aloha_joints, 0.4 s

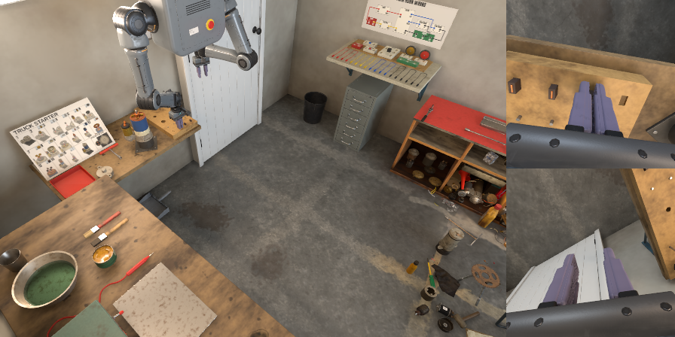R joints -30 8 -8 126 32 -95 -1, 250 -264 276, 0 0 -100, 34 94 0, 35. L joints -6 8 -55 74 1 -63 54, 196 12 54, 0 0 -100, 1 100 0, 7. Torso joints 728. Base. Camera -1151 902 1266, 45 -54 -72, -76 -65 1
[-0.105, 0.140, -0.966, 1.284, 0.017, -1.108, 0.948, 0.07, -0.529, 0.142, -0.138, 2.199, 0.559, -1.666, -0.018, 0.37, 0.728, 0.000, 0.000, 0.000]

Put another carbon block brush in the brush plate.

[-0.127, 0.170, -0.963, 1.387, 0.021, -1.174, 0.944, 0.00, -0.529, 0.142, -0.138, 2.199, 0.559, -1.666, -0.018, 0.37, 0.728, 0.000, 0.000, 0.000]
